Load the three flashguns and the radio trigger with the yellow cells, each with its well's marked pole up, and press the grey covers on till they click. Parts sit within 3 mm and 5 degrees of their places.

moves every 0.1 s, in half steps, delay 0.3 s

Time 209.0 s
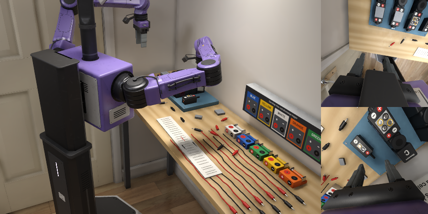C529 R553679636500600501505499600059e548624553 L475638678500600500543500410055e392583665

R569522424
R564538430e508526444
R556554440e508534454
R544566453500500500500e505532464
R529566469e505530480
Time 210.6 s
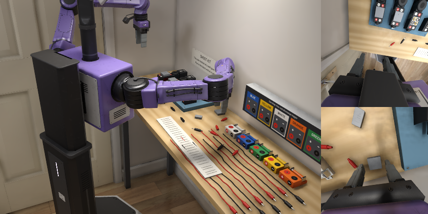C529 R575697613500600500471500596059e551631533 L475638678500600500543500410055e392583665

R500532502
R500520500
R498510500500500500460
R498504500500500500460
R498502500500500500490
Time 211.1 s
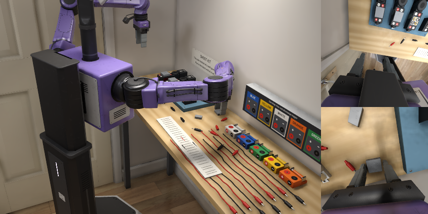C529 R575701613500600500471500596049e551632534 L475638678500600500543500410055e392583665

R500502500500500500490
R500498500500500500490
R500474500
R498442500
R490400508500500498500
R475374519
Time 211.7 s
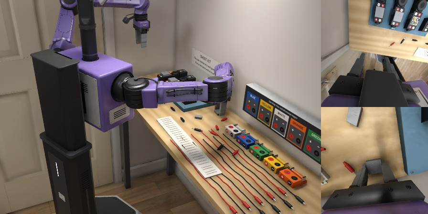C529 R574702613500600500471500596040e551633534 L475638678500600500543500410055e392583665

R442384548498498496500
R409416575496496494500
R383454598496492494500
R368480610496490494500e483484601
R364492613498488494500e476492611
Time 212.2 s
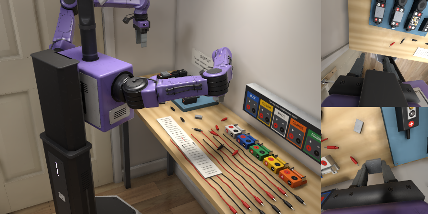C529 R570683617501600500471500596040e551626535 L475638678500600500543500410055e392583665

R362498613498486494500e468498619
R364504611498486494500
R370510608498486494500
R397520585498488496500
R428526558498490496500
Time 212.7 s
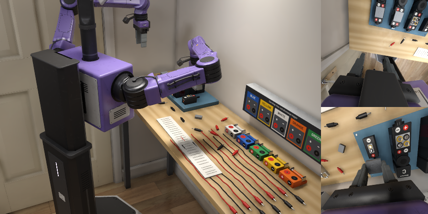C529 R545679638506600497464505593040e547621554 L475638678500600500543500410055e392583665

R463522529500494498500
hold
R496506504
hold
hold
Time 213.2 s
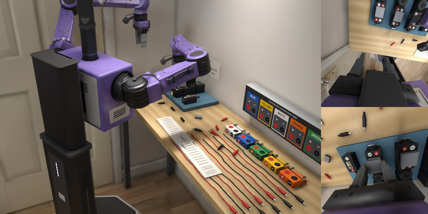C529 R528683652510599496458508590040e539622572 L475638678500600500543500410055e392583665

hold
R500504500
R500508500
R500510500
R502510500
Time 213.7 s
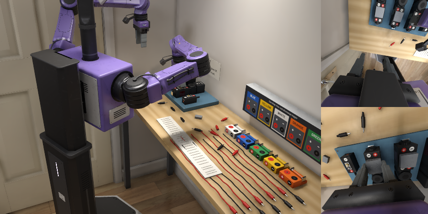C529 R528683652510599497458507590040e539622572 L475638678500600500543500410055e392583665

R506506498
R508504496
R508502496500500502500
R506502496502500504500
R502502500504500508500
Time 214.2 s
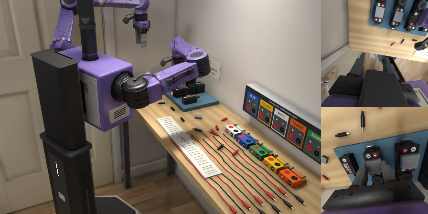C529 R528685652510599497458507590040e539623572 L475638678500600500543500410055e392583665

R500504500506500514500
R500504502506500514500
R500504502506500512500
hold
R500502500
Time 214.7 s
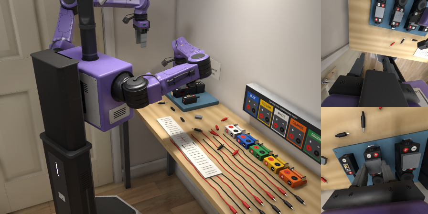C529 R528686652504600498457503590040e540624571 L475638678500600500543500410055e392583665

hold
R500502500
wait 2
R500510500
R500520500
R500526500
R500532500
R500532500
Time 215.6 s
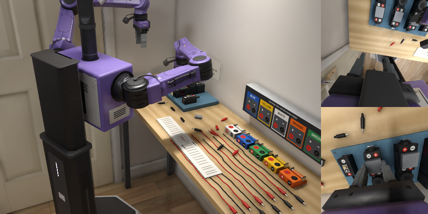C529 R528686652500600500457500590040e541626569 L475638678500600500543500410055e392583665

R500530502
R500520500
R500508500
R500502500
R500500500
R500498502
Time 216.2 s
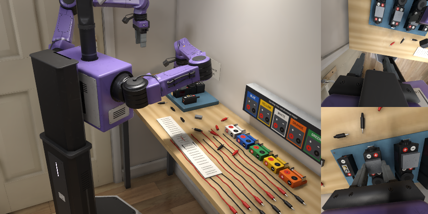C529 R528686652501600501457500590040e541626569 L475638677501600501543500410055e392583665

hold
hold
hold
R500498500500500500515
hold
hold
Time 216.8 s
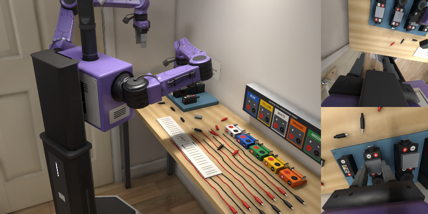C529 R528686652500600500457500590040e541626569 L475638678500600500543500410055e392583665

hold
R500498498
R504480492500506500500
R509460476500514500497
R524456437500530500500
R538466391500544502500e544492393
R551482354500554502494e551504358
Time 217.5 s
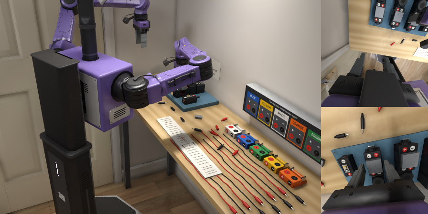C529 R529685652500600500458500591055e541625569 L475638678500600500543500410055e392583665

R560494334498560502489e543510339
R562500328498562500500e532518327
R560512328498562500500e516524328
R553546340498562500500
R547584361498560500500
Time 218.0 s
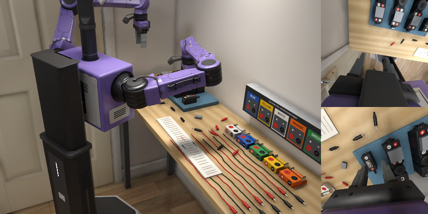C529 R536679633500600501484499599041e549624549 L475638678500600500543500410055e392583665

R531600403498546502500
R518594445498530502500
R507562476
hold
hold
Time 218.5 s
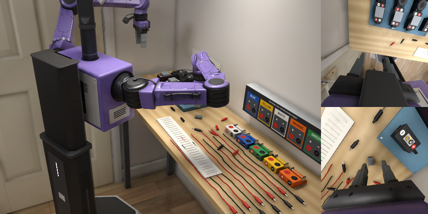C529 R546689603500600501524499597041e550631520 L475638678500600500543500410055e392583665

R498502500500502500500
hold
R500500500
R500502500500500500491
R500516500500498500500
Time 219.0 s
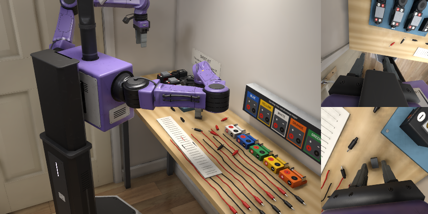C529 R547697600500600500530500595041e549633517 L475638678500600500543500410055e392583665

R500530502500498500493
R498536502
R498530502
R500520500
R500510500500500500471
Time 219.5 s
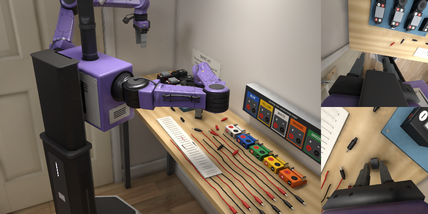C529 R547698601500600500530500595029e550634517 L475638678500600500543500410055e392583665

hold
hold
hold
R500496500
R500462500500496498500
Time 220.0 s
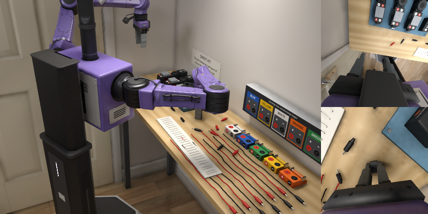C529 R547702601500600500530500595020e550635518 L475638678500600500543500410055e392583665

R500420504498490498500
R493380524496472496500
R482364549494452494500
R471392583490436492500e507448596
R464436611488428492500e502454630
R460478629486424492500e493466652
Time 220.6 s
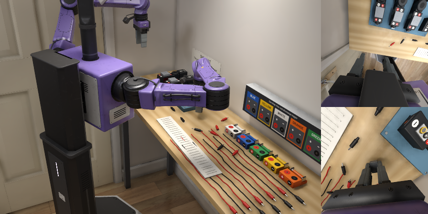C529 R547690602501600499522500598020e550631518 L475638678500600500543500410055e392583665

R460504633486424492500
R466526611490436494500
R475542579492450494500
R487540544496470496500
R493526520
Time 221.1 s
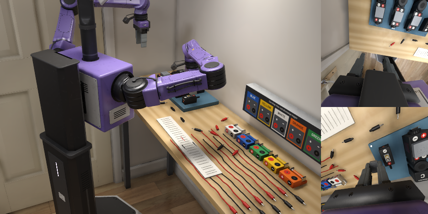C529 R540680624508599493474509596020e549622542 L475638678500600500543500410055e392583665

R498510506500494500500
hold
hold
hold
R508500504
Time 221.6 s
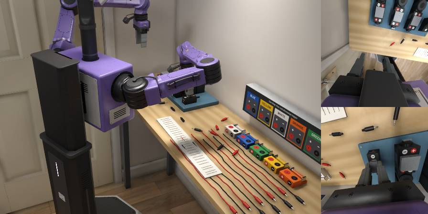C529 R537686632512599492458512590020e547623554 L475638678500600500543500410055e392583665

R512500506
R512504506
R508510504
R504512502
R502510500
R504510498
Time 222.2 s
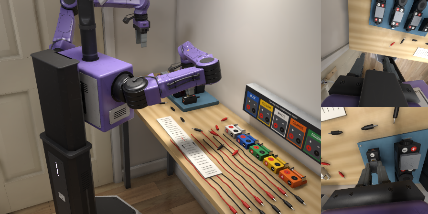C529 R539686633511599492458512590020e547623555 L475638678500600500543500410055e392583665

R508510496
R510512496
R508512496502500504500
R506514498508500510500
R504516498513500516500
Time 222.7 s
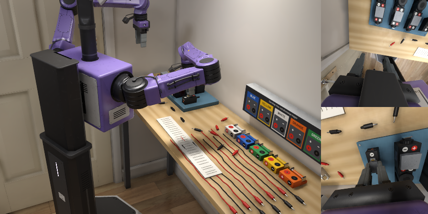C529 R539686633511599492458512590020e547623555 L475638678500600500543500410055e392583665

R504516498513500516500
R502518498510500514500
R502516498506500508500
hold
R504516500
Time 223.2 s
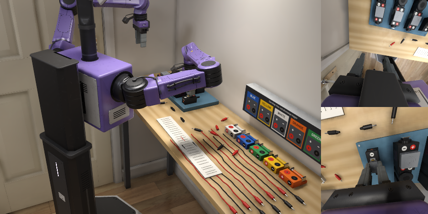C529 R539687633504600498457504590020e548625551 L475638678501600500543500410055e392583665

hold
hold
hold
R504508498
R504500498502500502500
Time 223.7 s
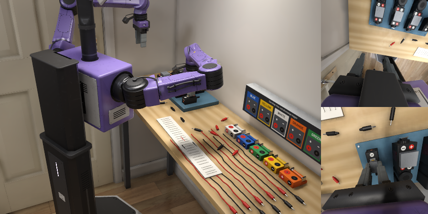C529 R539687633500600500457500590020e549627550 L475638678501600500543500410055e392583665

R506496498508500512500
R506494498515500523500
R506494498515500523500
hold
hold
R500498500
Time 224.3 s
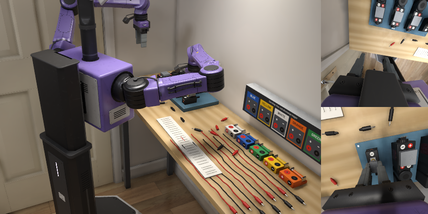C529 R540686633493600504457493590020e550628547 L475638678500600500543500410055e392583665

hold
hold
hold
hold
hold
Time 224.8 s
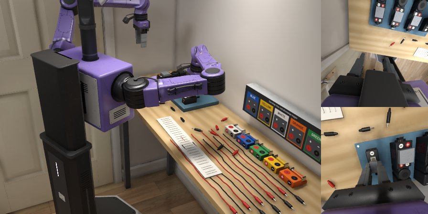C529 R540686632488599508458488590020e550629544 L475638678500600500543500410055e392583665

hold
R498500498
hold
hold
R500500500
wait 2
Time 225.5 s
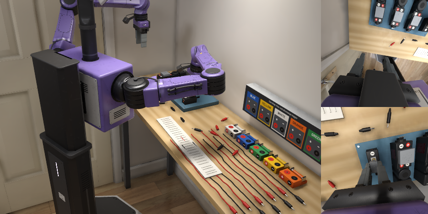C529 R540686632488599508458488590020e550629544 L475638678500600500543500410055e392583665

R494500498
R488502494
R488506494
R492510496
R496512498
R498512500
R496508502
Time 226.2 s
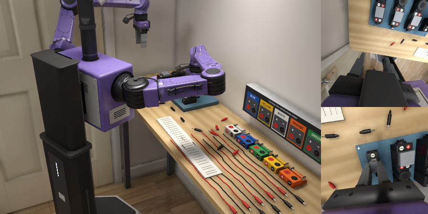C529 R539686631489599508458488590020e550629544 L475638678500600500543500410055e392583665

R492504502
R492504502500500498500
R494504502498500496500
R496506502492500490500
R498508500489500482500
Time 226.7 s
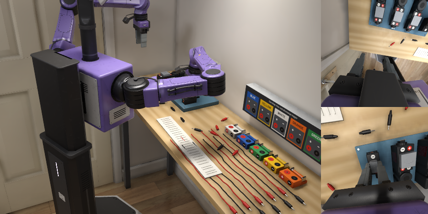C529 R538688631489599508458488590020e550630544 L475638678500600500543500410055e392583665

R502506500487500482500
R504506500491500484500
hold
R502506498496500496500
hold
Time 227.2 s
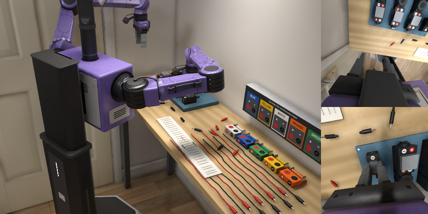C529 R538688632497600502457497590020e550628547 L475638678500600500543500410055e392583665

hold
hold
R500512500
R500520500
R500528500e502518502
R500534500e502520502
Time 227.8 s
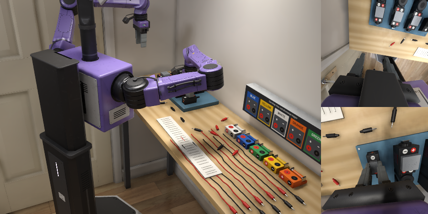C529 R538688632500600500457500590020e549627549 L475638678500600500543500410055e392583665

Re502520502
R500532498
R500520498
R500508498
R500502498
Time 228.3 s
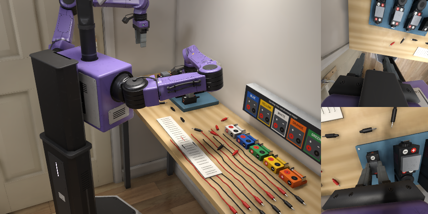C529 R538689632501600501457500590020e549628549 L475638677501600501543500410055e392583665

R500500498
hold
hold
R500500500
hold
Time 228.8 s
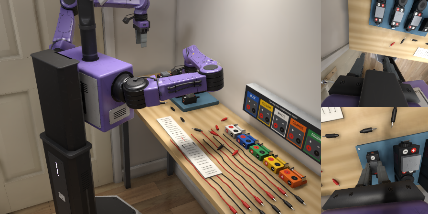C529 R538689632500600500457500590020e549627549 L475638678500600500543500410055e392583665

hold
R500500500500500500515
hold
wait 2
R500496500
R500484500
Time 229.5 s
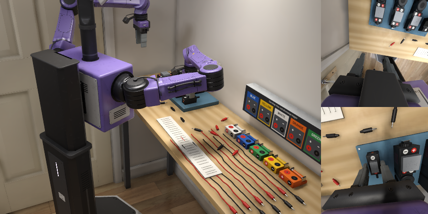C529 R538689631500600500457500590035e549627549 L475638678500600500543500410055e392583665

R498464500500500500519
R486434494
R470406487500500500531
R449386476
R435382468500500500513
R433400468
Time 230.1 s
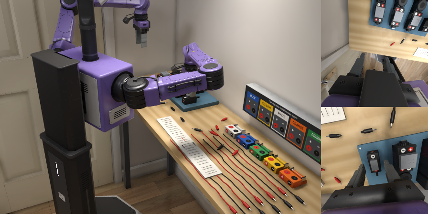C529 R537684631500600500457500590054e549625548 L475638678500600500543500410055e392583665

R443424472e494470488
R463454481e496484494
Re500498498
hold
hold
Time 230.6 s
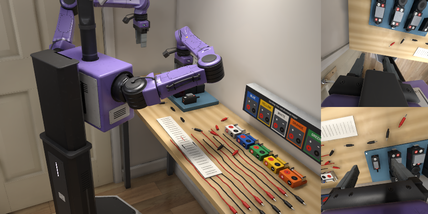C529 R527664626500600500457500590094e547616545 L475638678500600500543500410055e392583665

hold
hold
hold
hold
hold
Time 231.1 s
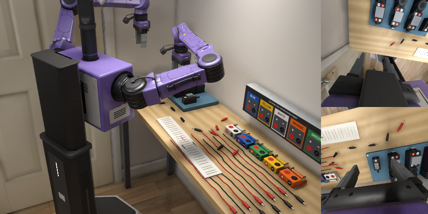C529 R524661625500600500457500590094e547615545 L475638678500600500543500410055e392583665

hold
hold
hold
hold
hold
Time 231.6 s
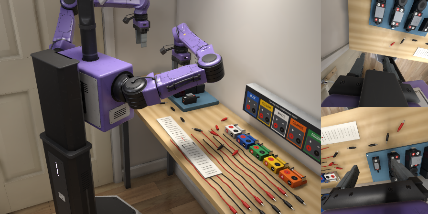C529 R524661625500600500457500590094e547615545 L475638678500600500543500410055e392583665

hold
hold
hold
hold
hold
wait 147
done
